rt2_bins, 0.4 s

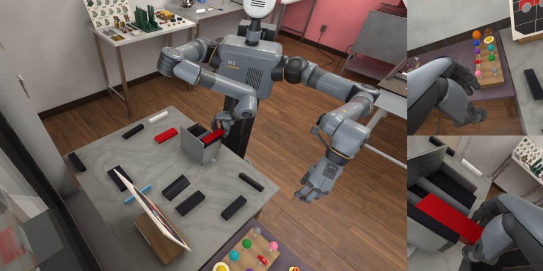R 331 -42 104, 4 -1 -100, -49 -87 -1, 43, tips 17 17 123, 26 76 125, 6 76 124, -13 40 66. L 631 297 231, -16 -20 -97, -98 15 13, 35, tips 16 -21 124, 26 -73 124, 6 -72 125, -13 -41 67. Base. Camera 1143 86 854, -70 -18 -69, -30 95 6

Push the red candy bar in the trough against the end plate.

0 105 142 128 113 104 129 141 128 128 128 128 128 128 128 128 128 128 128 128 128 128 128 128 128 128 162 128 128 128 128 128 128 128 128 128 128 128 128 128 128 128
